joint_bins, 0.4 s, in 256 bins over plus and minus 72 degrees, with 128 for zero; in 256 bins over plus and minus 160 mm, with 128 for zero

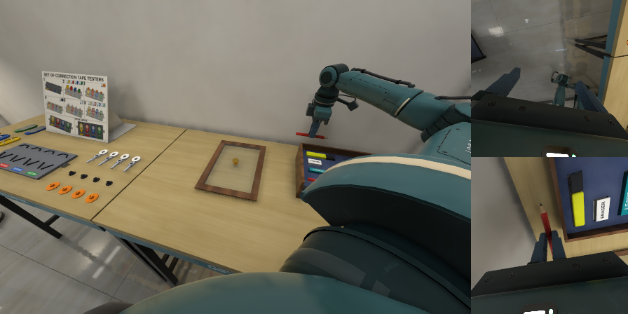R joints 67 97 -61 86 90 -94 135, 330 -622 113, 3 -5 -100, -56 83 -6, 11. L joints 148 62 -129 82 112 -108 26, 425 445 287, 0 0 -100, 22 -98 0, 110. Torso joints 295. Base. Head -38 39. Camera 97 -53 434, 61 -48 -64, -62 -78 0

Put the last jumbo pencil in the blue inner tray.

137 157 112 136 138 131 107 16 128 128 128 128 128 128 128 255 129 128 128 128 128 128
